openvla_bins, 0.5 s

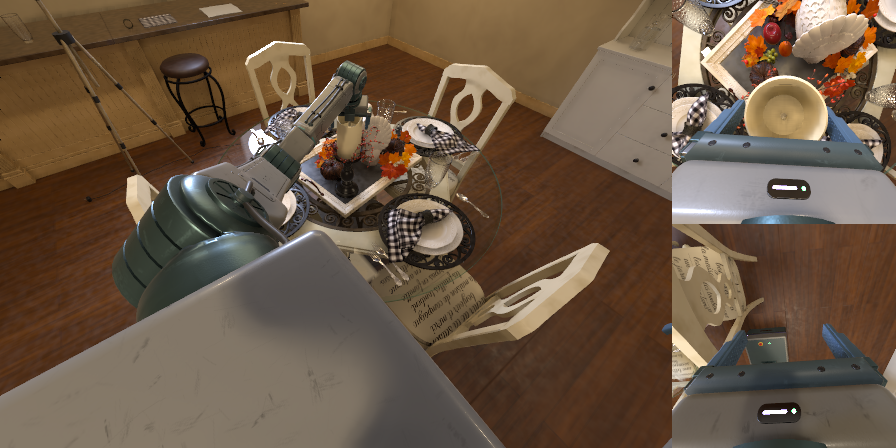R 689 242 488, 0 62 79, 57 65 -51, 110. L 48 -354 948, 2 27 96, 100 6 -4, 110. Camera 1619, 0 -62 -79

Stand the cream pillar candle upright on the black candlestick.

128 128 128 128 128 128 255 125 119 68 128 128 128 255
